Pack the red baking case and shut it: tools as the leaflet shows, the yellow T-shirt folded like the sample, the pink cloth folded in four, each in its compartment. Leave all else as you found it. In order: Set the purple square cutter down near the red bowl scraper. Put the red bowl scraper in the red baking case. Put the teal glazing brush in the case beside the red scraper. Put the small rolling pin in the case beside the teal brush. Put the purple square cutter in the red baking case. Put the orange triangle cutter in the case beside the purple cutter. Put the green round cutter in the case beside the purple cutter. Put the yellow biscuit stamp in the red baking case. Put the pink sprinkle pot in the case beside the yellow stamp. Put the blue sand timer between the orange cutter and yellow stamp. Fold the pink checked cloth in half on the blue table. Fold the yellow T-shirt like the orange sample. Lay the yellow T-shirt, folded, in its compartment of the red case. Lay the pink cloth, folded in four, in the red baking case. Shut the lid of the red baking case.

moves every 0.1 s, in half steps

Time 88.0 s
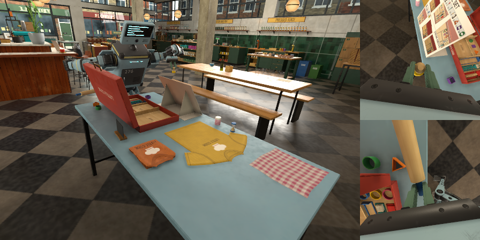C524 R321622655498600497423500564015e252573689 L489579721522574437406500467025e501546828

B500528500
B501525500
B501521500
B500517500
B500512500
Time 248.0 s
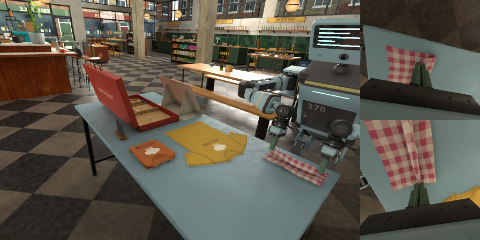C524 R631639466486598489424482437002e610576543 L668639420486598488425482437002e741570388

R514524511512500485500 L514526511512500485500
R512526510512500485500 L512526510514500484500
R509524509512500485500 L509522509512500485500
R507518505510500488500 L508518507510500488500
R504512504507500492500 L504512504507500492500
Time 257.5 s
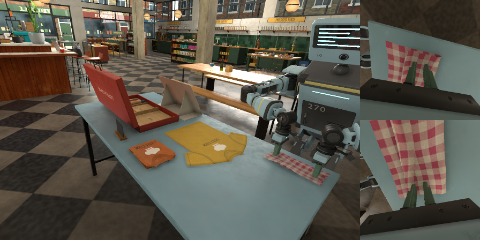C524 R638645464500600500423500436017e613582536 L666646422501600500423501436018e735575392

R500504500 L500504500
R500504500 L500504500
R500504500 L500504500
R500504500 L500504500
R500504500 L500504500
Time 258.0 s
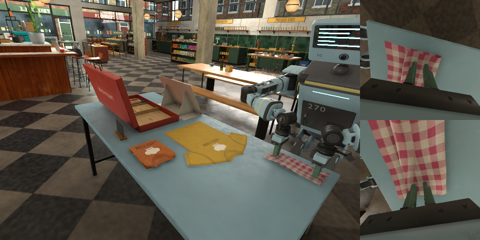C524 R638646464500600500423500436017e613582536 L666646422501600500423501436018e735576392

R500504500 L500504500
L500504500
R502504499 L500504500
L500504500
R500504500500500500507 L500504500500500500508
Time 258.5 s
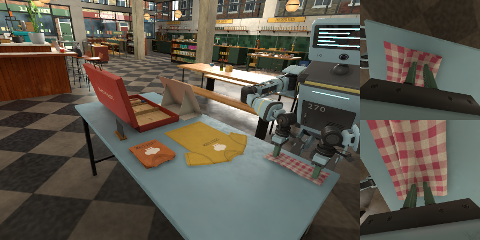C524 R638647464500600500423500436017e613583535 L666648423501600500423501436018e735576392

R502504504 L504504503
R504504504500500500513 L506504504500500500511
R507504505 L507504505
R507504505500500500507 L508504507500500500509
R505502506 L510504506
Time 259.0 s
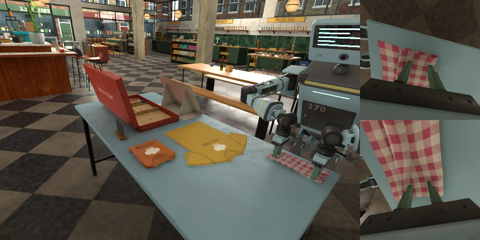C524 R640647465500600500423500436037e613583536 L668648424501600500423500436043e735577391

R505504506500500500507 L510504506500500500508
R505504506 L510504506
R505502506500500500507 L510504506500500500509
R505504506 L509504504
R504504504500500500507 L507504505500500500508
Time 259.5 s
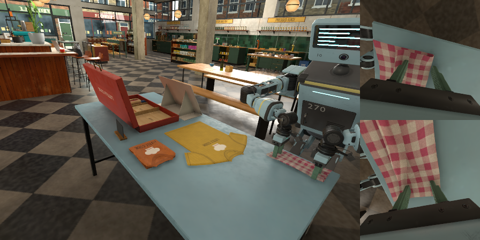C524 R641647466500600500423500436050e613583537 L670648425500600500423500436059e736577391

R505502506 L508504507
R505502506500500500506 L508504507500500500509
R504504504 L510504506
R504504504500500500507 L510504506500500500508
R505502506 L507504505
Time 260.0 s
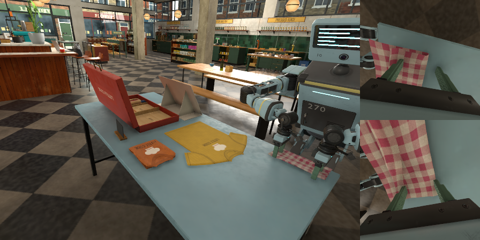C524 R643647468501600500423501436070e612584537 L672648427500600500423501436084e737577390

R505502506 L507504505
hold
hold
hold
R500496500501500502497 L502498499500500500497
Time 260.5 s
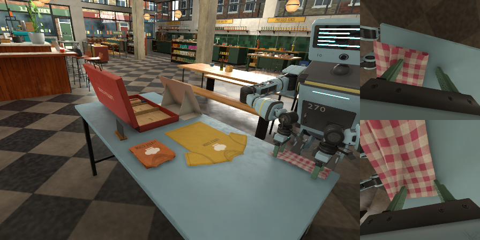C524 R643647468501600500423501436070e612584538 L673648428501600501423501436084e738577390

R498488501499500503490 L502490499500500500493
R496482500498500501490 L502484499498500501500
R491480500498500501490 L504480498498500501470
R484486499501500502485 L510482497
R477492498501500502485 L514486497500500500473
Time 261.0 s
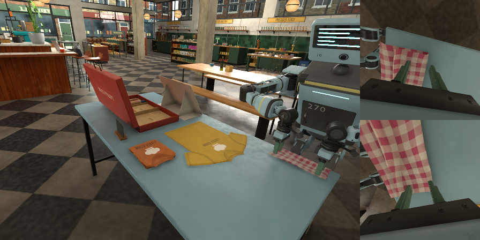C524 R641643468499600500423499436036e612582538 L674644427500600500423500436041e739575389

R479498497500500500500 L513496498
R486504498 L508506498
R493512499 L504512500
R497514499 L503514501
R500510500
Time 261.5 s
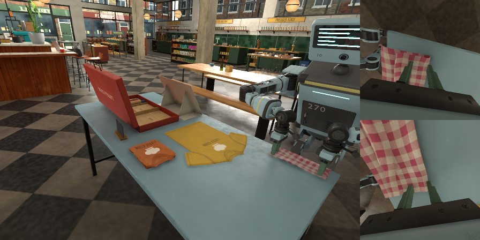C524 R638645468499600500423500436035e612582539 L676646427501600500423500436036e741575389

hold
hold
hold
L500502500
R500504500 L500504500
R500506500 L500506500
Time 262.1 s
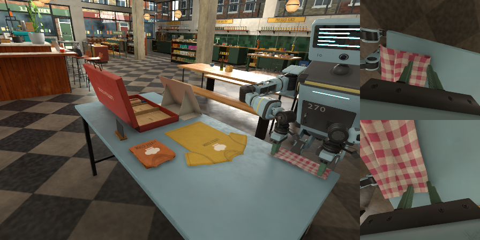C524 R638646468499600500423500436035e612583539 L676646427500600500423500436036e741576389

R500506500 L500508500
R500506500 L500508500
R500508500 L500506500
R500506500 L500506500
R500506500 L500508500
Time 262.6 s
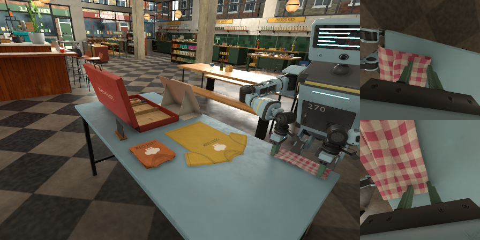C524 R638647468499600500423499436035e612583539 L676648427500600500423500436036e741577389

L500508500
R500506500 L500508500
hold
L502508499500500500497
R500508500500500500491 L502506499500500500490
hold
R500506500 L499506498500498500503
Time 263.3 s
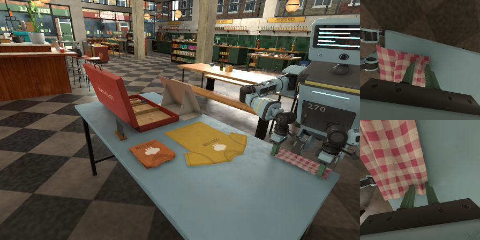C524 R638647468500600500423500436026e612584539 L676648427500600500423500436026e741577389

R497506499500500500503
R497506499498500501496 L500508500500500500492
L502508499500500500490
R498506501500500500500 L502506499
L502506499500500500504
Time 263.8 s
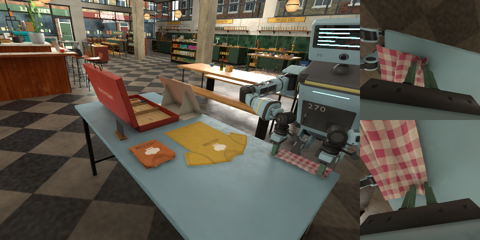C524 R638647468500600500423500436022e612584539 L676648427500600500423500436019e741577389

R498506501500500500493 L501506497500500500497
hold
L500508500
hold
R498506501500500500494 L502506499500500500493
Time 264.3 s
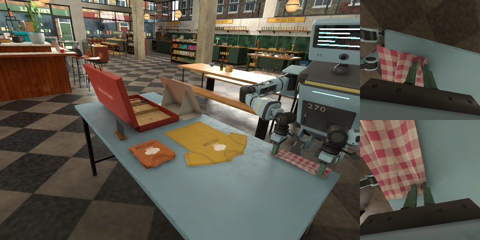C524 R638647468500600500423500436010e612584539 L676648427500600500423500436011e741577389

hold
hold
R498508501
R498508501501500502497 L501508497499500498496
R498506501
L502508499500500500503
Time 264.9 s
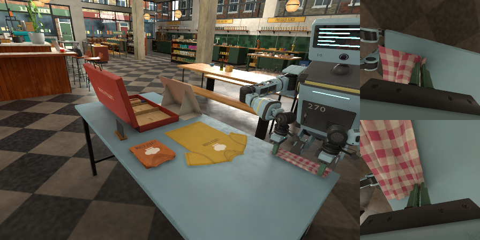C524 R638647468499600500423499436005e612584539 L676648427500600500423500436005e741577389

R498506501500500500503
R498508501500500500495 L501506497500500500495
hold
R501506502
L502508499
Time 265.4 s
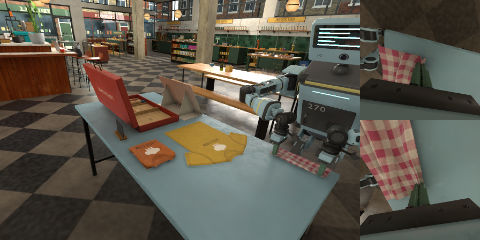C524 R638647468499600499423499436002e612584539 L676648427500600500423500436002e741577389

hold
hold
R499508503
L502506499
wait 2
R502496504502500499500 L502496499
R505484506 L503482501
R505466506 L504466503499500498500
R508456507501502497500 L507456505
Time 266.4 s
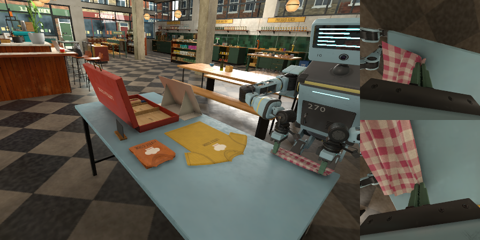C524 R639645469499600500423500436002e611582540 L676645427500600500423500436002e741575389

R509454509 L507452505
R509454509 L507452505
R512454510 L507452505
R512454510 L508454507
R513454512e496470502 L510454506
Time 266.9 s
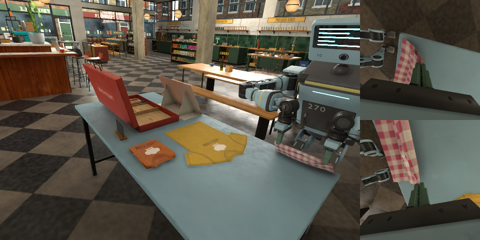C524 R642631471500600500423500436002e610577541 L678631429500600499423500436002e743569388

R513454512 L511454508
R513456513 L511454508
R513460513 L510458511
R511466508 L509464509
R508476507 L507476505e502484499
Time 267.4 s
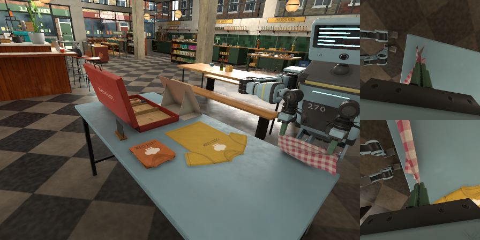C524 R645619475500600500423500436002e609570542 L681619432500600499423500436002e744563387

Le504488498
L500498500
R499500498
R502500499
hold
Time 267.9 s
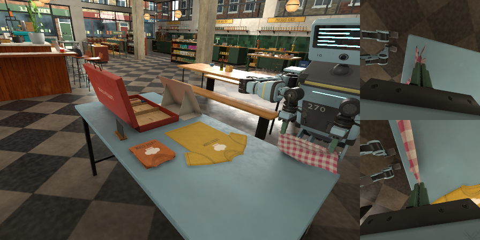C524 R646618475500600500423501436002e609570542 L682618432501600499423500436002e744562387

R500500500
hold
hold
hold
hold
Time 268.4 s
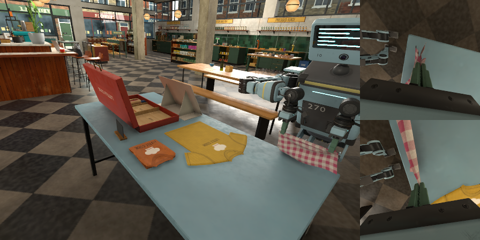C524 R646618475500600500423501436002e609570542 L682618432501600499423500436002e744562387

hold
hold
hold
hold
hold
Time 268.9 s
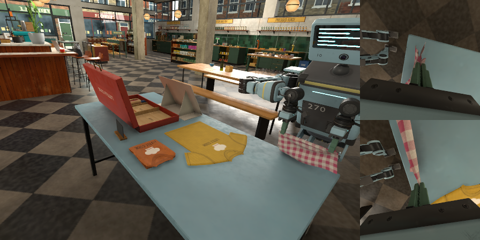C524 R646618475500600500423501436002e609570542 L682618432501600499423500436002e744562387

R508500507 L508502507
R516502514 L515504512
R518508513 L513510512503500501500
R513514509 L508516507
R500522500500498500500 L499524498
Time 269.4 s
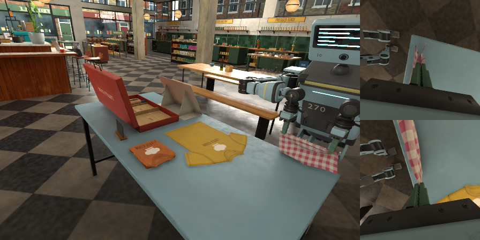C524 R649619478500600500423500436002e609571542 L684620434500600501423501436002e745563387

R489528492 L488528490
R485528488 L485528488
R485526488 L485526488
R485524488 L485524488
R485524488 L485524488
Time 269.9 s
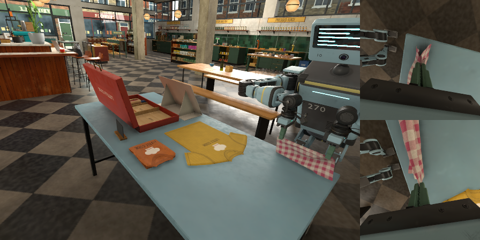C524 R645627475500600500423501436002e609575542 L681627431500600501423501436002e744567387

R484524486e501502497 L484524486
R481524485e502500495 L484524486
R480522483e504510494 L484522486
R481522485e504512494 L481522485
R480520483 L480520483
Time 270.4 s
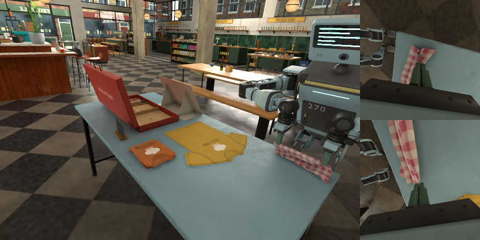C524 R640633470501600500423501436002e610577540 L676634427500600501423501436002e742570388

R480520483 L481518485
R484516486 L485514488
R488510490 L489510492
R494504496 L496506496
hold
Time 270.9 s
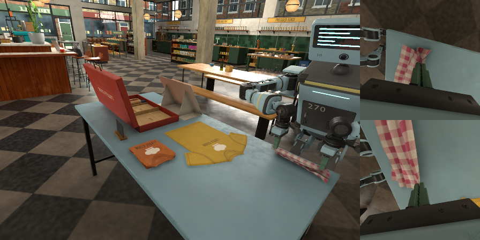C524 R637637467501600500423501436002e611578539 L672637424500600501423501436002e740572389

hold
hold
R494504496 L494504496
R489508492 L488508490
R484512486499500503500 L484512486
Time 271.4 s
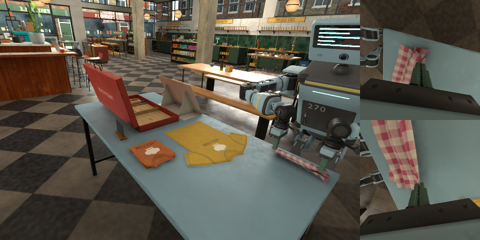C524 R635638466500600500423500436002e611579539 L671638423500600501423501436002e740573389

R480516483 L479514481
R478516482 L477516480497500499500
R478516482 L478516482
R478514482 L478514482
R478512482 L477512480
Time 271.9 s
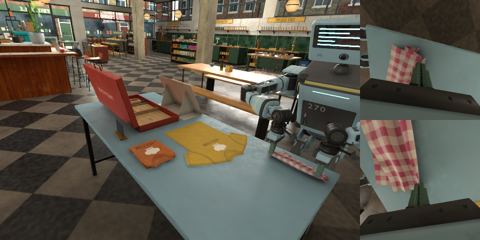C524 R629642461500600500423500436002e612581536 L664642418501600500423500436002e736575391

R477512480 L477512480
R477512480 L477512480
R478512482 L477512480
R478512482 L477510480
R481508485 L483508484
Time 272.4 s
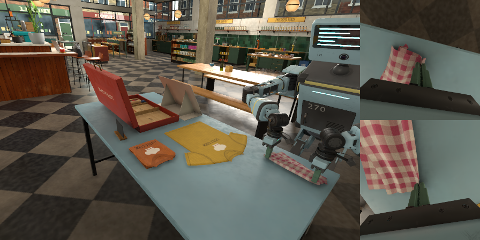C524 R623645457500600500423500436002e614582532 L658645412501600500423500436002e731577393

R487504491500502500520 L488506490500500500520
R494502496
R499502498 L499500498
L500500500
R500498500501500502505 L500498500500500500504
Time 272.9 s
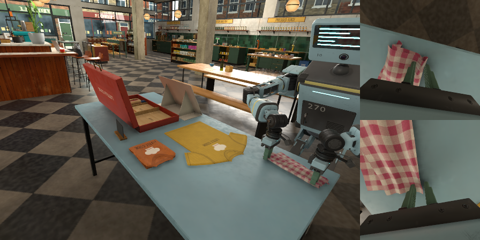C524 R622646455500600500423500436027e615582531 L657646411501600500423500436026e730577394

R500490500 L500490500e499488498
R502480499500498500505 L500480500500500500505
R504470503e494478505 L503468501
R504464504 L504464504
R508468507 L508468507
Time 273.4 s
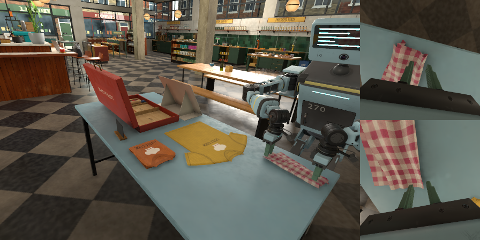C524 R622639456499600500423500436032e614579531 L658639412500600500423500436031e731573393

R513478513500502500500 L513478512
R522484518 L521484519
R529490521 L526488525
R526494521 L523494524
R520498517 L518498518
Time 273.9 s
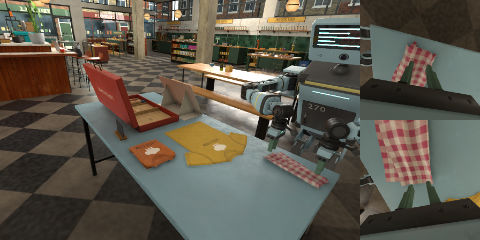C524 R628635461499600500423499436032e612577535 L663636417500600500423500436031e734571391

R510500511 L509500509500500500500
hold
L500500500
hold
R502502499500500500503 L502500499500500500504
R507506505 L507504501
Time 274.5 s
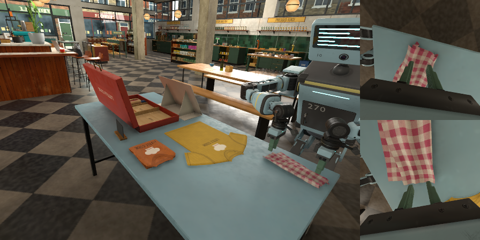C524 R629636462499600500423499436035e612577536 L664636418500600500423500436035e735571391

R513510513499498498504 L513510500500500500504
R518516518 L520518499
R520522517 L521524501501500502500
R517528512 L518530500
R511532508 L513530500
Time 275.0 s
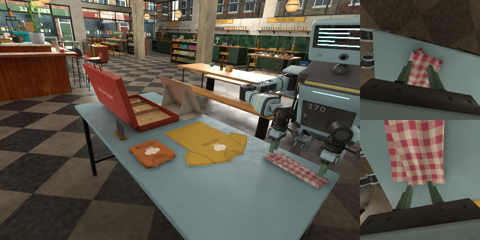C524 R634641466500600500423500436039e611581538 L669641418500600500423500436039e739574389

R504528504 L505526502
R503520501 L503518501
R502510499 L500510500
hold
R500500500 L500500500
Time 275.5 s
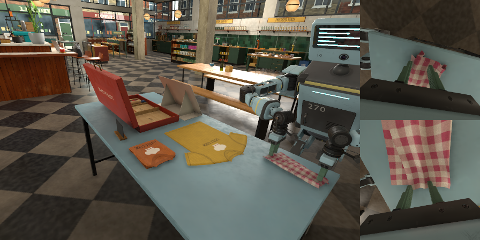C524 R635645466500600500423500436039e612583539 L670645418500600500423500436039e740576389

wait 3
R500502500
L500502500
hold
R500502500 L500502500
L500502500
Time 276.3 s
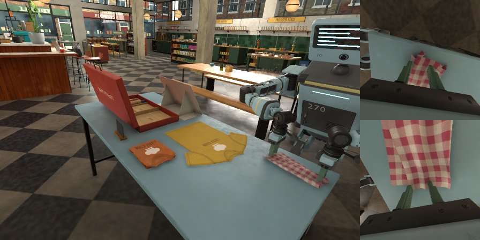C524 R635646466500600500423500436039e612583539 L670645418500600500423500436039e740576389

R500502500
R500502500 L500502500
L500504500
R500502500
L500502500
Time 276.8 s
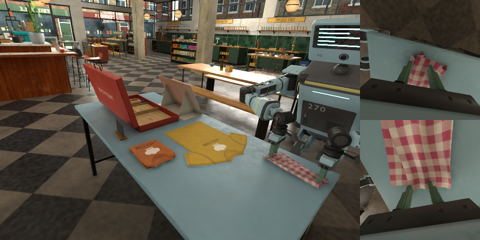C524 R635646466500600500423500436039e612584539 L670646418500600500423500436039e740577389

R500502500502500499495 L500502500500500500495
hold
R500502500500500500492 L500502500500500500494
hold
R500502500500500500503 L500502500
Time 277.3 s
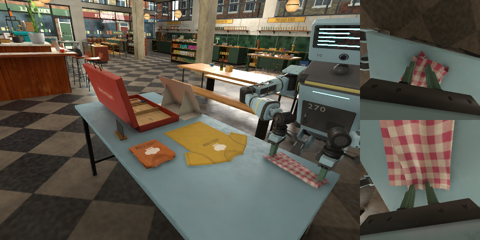C524 R635647466500600500423500436026e612584538 L670647418500600500423500436028e740577389

L500502500
R500502500500500500492 L500502500500500500494
R500502500500500500490 L500502500
L500502500
R500502500500500500504 L500502500
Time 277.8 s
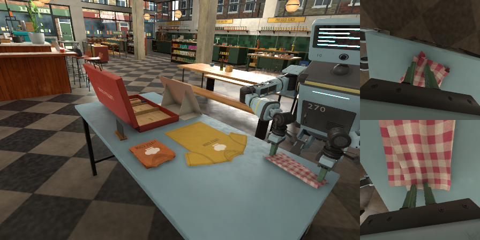C524 R635647466500600500423500436019e612584538 L670647418500600500423500436022e740577389

R500502500500500500497 L500502500500500500492
R500502500 L500502500
L500502500
R500502500
R500502500500500500493 L500502500500500500495
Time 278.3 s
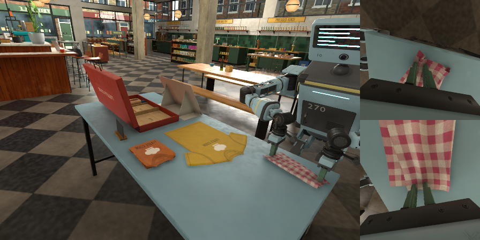C524 R635647466500600500423500436010e612584538 L670648418500600500423500436010e740577390

L500502500
R500502500500500500503 L500502500
L500502500
R500502500500500500496 L500502500500500500497
hold
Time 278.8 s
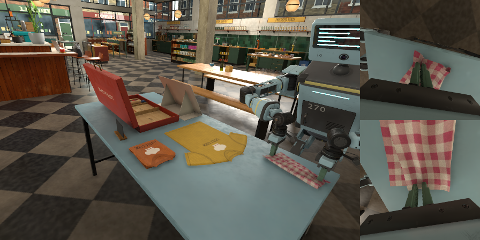C524 R635647466500600500423500436005e612584538 L670648418499600500423500436004e740577390

L500502500500500500504
R500500500500500500504
R500500500500500500495 L500502500500500500495
hold
R500502500
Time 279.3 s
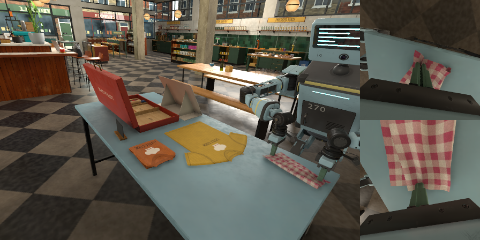C524 R635647466500600500423500436000e612584538 L670648418499600500423500436003e740577390

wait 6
R500500500
L499502498
hold
L500502500
hold
hold
R500496500
R500492500500500500510
R500490500500500500507
R500490500500500500507
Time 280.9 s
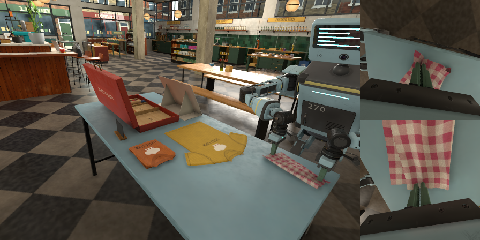C524 R635646466500600500423500436004e612584539 L670648418499600500423500436003e740577390

R499494498
R501496497500500500533
R503500496
hold
hold
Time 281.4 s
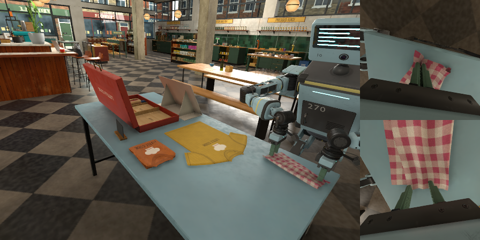C524 R635645466500600500423500436043e612583538 L670648418499600500423500436003e740577390

hold
R500502500
R500504500
R500506500
R502508499
R502508499
